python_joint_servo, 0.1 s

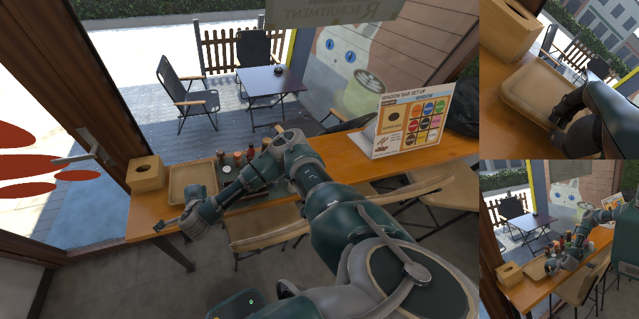R joints 68 24 -116 109 5 -89 118, 497 -12 976, 30 -5 -95, 94 -16 31, 4, tips 15 37 124, 24 57 125, 7 56 124, -11 43 56, -22 42 51. Torso joints 896. Base. Head -25 50. Camera 124 -35 1613, 58 -27 -77, -42 -91 0
arm.servo_j([1.181, 0.423, -2.016, 1.899, 0.085, -1.549, 2.058])
arm.gripper.move(0.004)
arm.move_thumb(0.015, 0.037, 0.124)
arm.move_index(0.024, 0.057, 0.125)
arm.move_middle(0.007, 0.056, 0.124)
arm.move_ring(-0.011, 0.043, 0.056)
arm.move_little(-0.022, 0.042, 0.051)
torso.move(0.896)
base.move(0.000, 0.000, 0.000)
head.move(-0.433, 0.871)

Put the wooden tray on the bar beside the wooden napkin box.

arm.servo_j([1.166, 0.415, -2.033, 1.879, 0.039, -1.558, 2.077])
arm.gripper.move(0.000)
arm.move_thumb(0.016, 0.056, 0.116)
arm.move_index(0.022, 0.050, 0.122)
arm.move_middle(0.006, 0.045, 0.119)
arm.move_ring(-0.011, 0.044, 0.055)
arm.move_little(-0.021, 0.041, 0.052)
